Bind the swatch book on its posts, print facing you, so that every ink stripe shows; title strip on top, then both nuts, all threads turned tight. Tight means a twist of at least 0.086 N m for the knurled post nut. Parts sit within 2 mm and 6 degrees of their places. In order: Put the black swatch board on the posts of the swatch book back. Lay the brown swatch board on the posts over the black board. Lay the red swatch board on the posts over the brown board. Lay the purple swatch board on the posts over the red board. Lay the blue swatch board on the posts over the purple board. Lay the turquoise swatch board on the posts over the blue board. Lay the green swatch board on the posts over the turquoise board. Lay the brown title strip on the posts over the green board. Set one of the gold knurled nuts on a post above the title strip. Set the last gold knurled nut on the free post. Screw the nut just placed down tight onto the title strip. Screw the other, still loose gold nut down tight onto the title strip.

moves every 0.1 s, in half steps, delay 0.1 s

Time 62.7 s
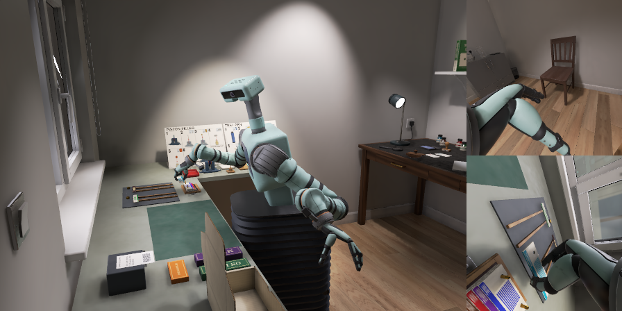C514 R428644708486590541405499470014t513521604i512558605m505538553e508627740 L573632466482582446406502534080t513510603i518411604m503410605e596627555

R536520527
R519520514
R507516504
hold
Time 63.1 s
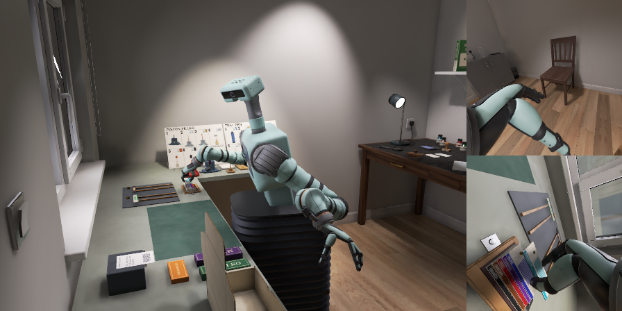C514 R435648713487590541405500470014t513521604i512558605m505538553e521625742 L573632466483582446406502534080t513510603i518411604m503410605e596627555

hold
hold
R501502498500498500500
R501506496
R501504496500498500500
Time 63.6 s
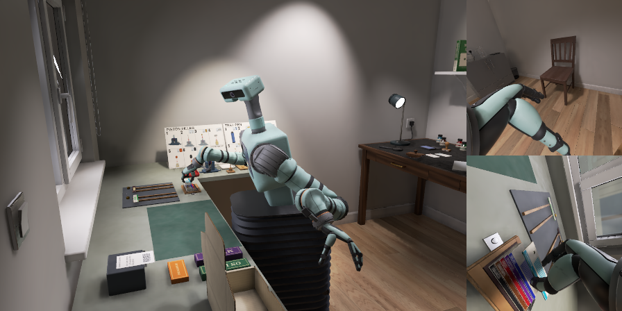C514 R435649713487590542405500470014t513521604i512558605m505538553e522626742 L573632466483582446406502534080t513510603i518411604m503410605e596627555

R501500498
R502500501
R502502501
hold
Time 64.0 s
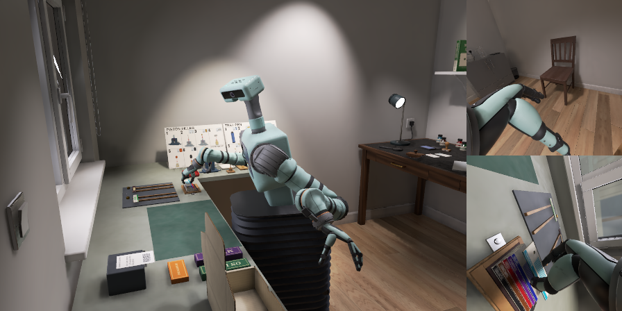C514 R435650712486590541405500469014t513521604i512558605m505538553e522626742 L573632466483582446406502534080t513510603i518411604m503410605e596627555

hold
R500496500
R500492500
hold
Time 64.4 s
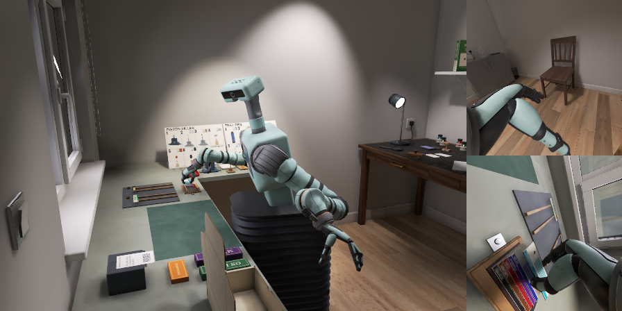C514 R435650712487590541405500469014t513521604i512558605m505538553e522626742 L573632466483582446406502534080t513510603i518411604m503410605e596627555

hold
hold
R501496504
R500498508
R498498506
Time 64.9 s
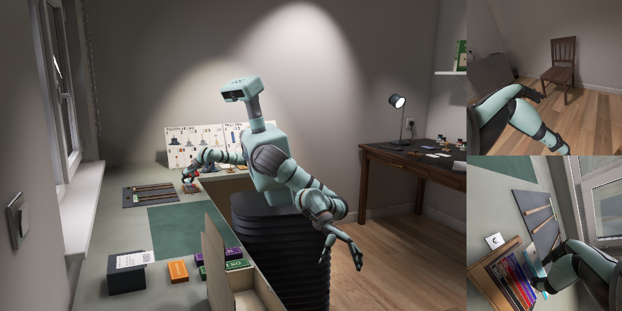C514 R435650713487590541405500469014t513521604i512558605m505538553e522626742 L573632466483582446406502534080t513510603i518411604m503410605e596627555

R499498502
R500500500
R502504499
hold
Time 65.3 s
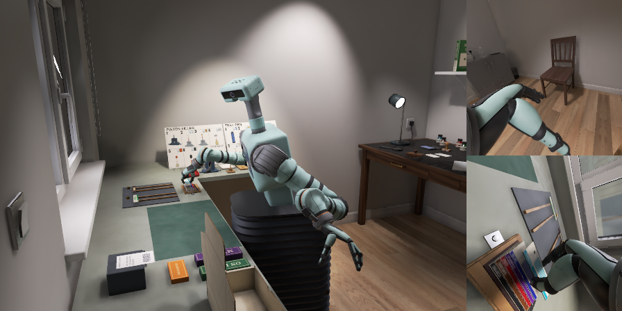C514 R435650713486590541405500469014t513521604i512558605m505538553e522626742 L573632466483582446406502534080t513510603i518411604m503410605e596627555

hold
hold
R500496500
R500492500
R502492501
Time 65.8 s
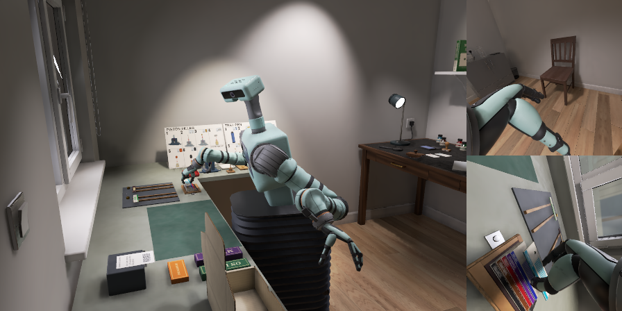C514 R435650713486590541405500469014t512521604i512558605m505538553e522626742 L573632466483582446406502534080t513510603i518411604m503410605e596627555

hold
hold
R501498498
R503498497t500513497m500500499
R503498497
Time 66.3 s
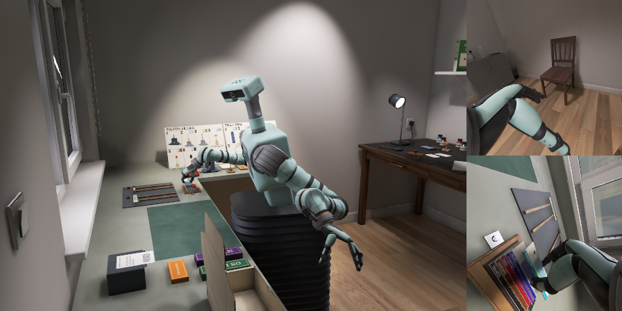C514 R435650713487590541405500469014t513521604i512558605m505538553e522626742 L573632466483582446406502534080t513510603i518411604m503410605e596627555

hold
R501500498
R500502500
hold
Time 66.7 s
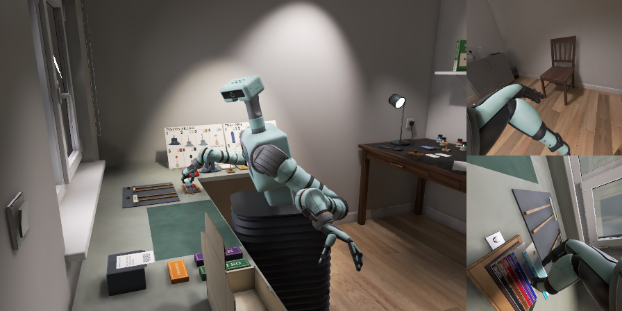C514 R435650713487590541405500469014t512521604i512558605m505538552e522626742 L573632466483582446406502534080t513510603i518411604m503410605e596627555

R502500501
hold
hold
R500494500e499504496
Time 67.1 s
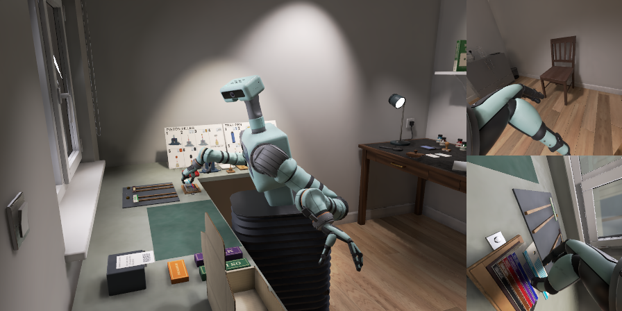C514 R435650713486590541405500469014t512521604i512558605m505538552e522626742 L573632466483582446406502534080t513510603i518411604m503410605e596627555

R500490500
hold
hold
hold
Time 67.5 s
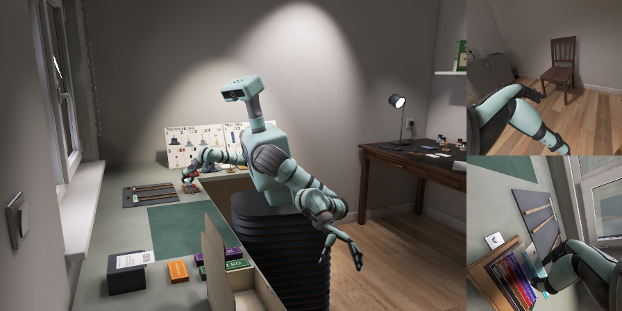C514 R435650713487590541405500469014t512521604i512558605m505538552e522626742 L573632466483582446406502534080t513510603i518411604m503410605e596627555

R502496501499502502500
R502498501497504503500
R502502501
R500504500
hold
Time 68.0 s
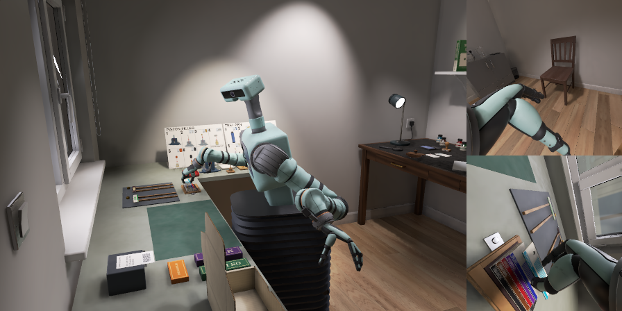C514 R435650713486590540404498471014t512521604i512558605m505538552e523627741 L573632466483582446406502534080t513510603i518411604m503410605e596627555

hold
R502496501
R502492501
R500492500
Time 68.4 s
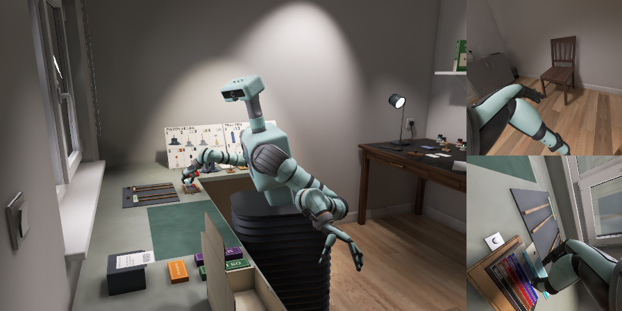C514 R435650713486590540404498471014t512521604i512558605m505538552e523627741 L573632466483582446406502534080t513510603i518411604m503410605e596627555

R500494500499500502500
hold
hold
R501498498
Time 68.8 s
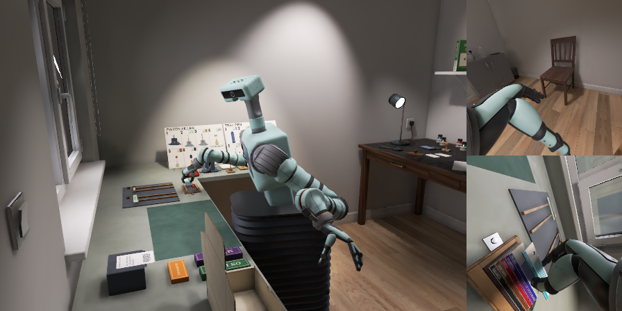C514 R435649713485590540404497471014t512521604i512558605m505538552e523627741 L573632466483582446406502534080t513510603i518411604m503410605e596627555

R501498496500502500500
R503498497
R502500499
R500502500t502512497
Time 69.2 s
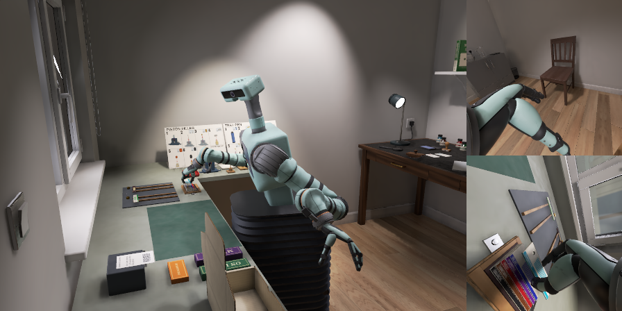C514 R435650713486590540404498472014t512521604i512558605m505538552e523628741 L573632466483582446406502534080t513510603i518411604m503410605e596627555

R500502500
hold
hold
hold
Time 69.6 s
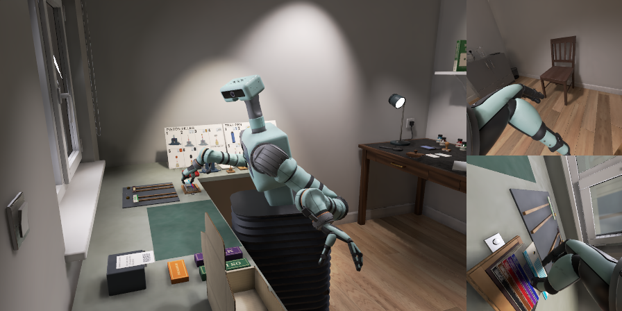C514 R435650713486590540404498472014t512521604i512558605m505538552e523628740 L573632466483582446406502534080t513510603i518411604m503410605e596627555

R502504499
R502508499
R501508498
R500506500t501510498i502490498
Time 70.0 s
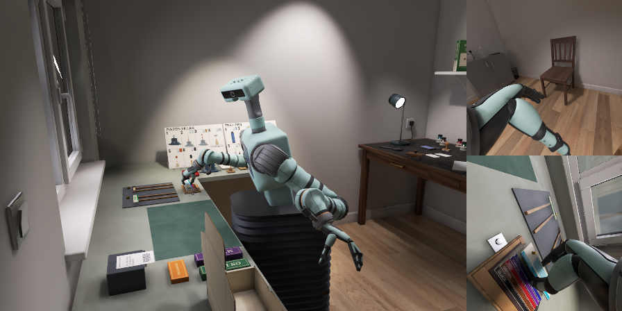C514 R435652712486590540404498472014t512521604i512558605m505538552e524628740 L573632466483582446406502534080t513510603i518411604m503410605e596627555

Rt501503499i501497499
Rt500499500i500501500
Rt500499500
Rt500498500i500502500
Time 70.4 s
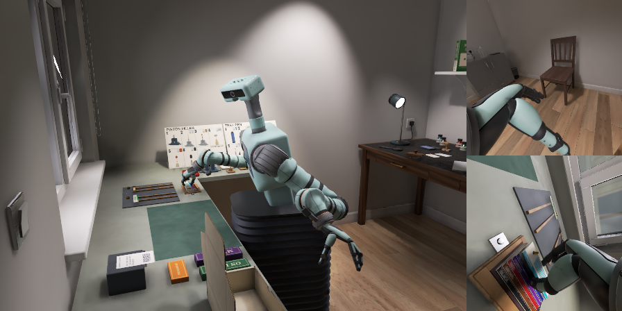C514 R435653712486590540404498472017t513519604i512560605m505538552e524629740 L573632466483582446406502534080t513510603i518411604m503410605e596627555

Rt500498500i500502500
Rt500496500i500504500
Ri500503500m500499502
Rm500499505
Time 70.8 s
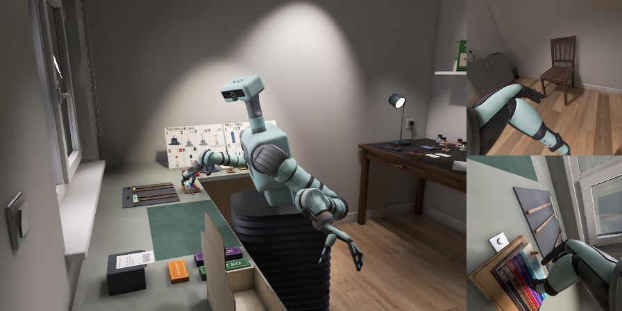C514 R435653712486590540404498472021t512517604i512563605m505538552e524629740 L573632466483582446406502534080t513510603i518411604m503410605e596627555

hold
Rm500500505
Rm500500505
Rm500500505
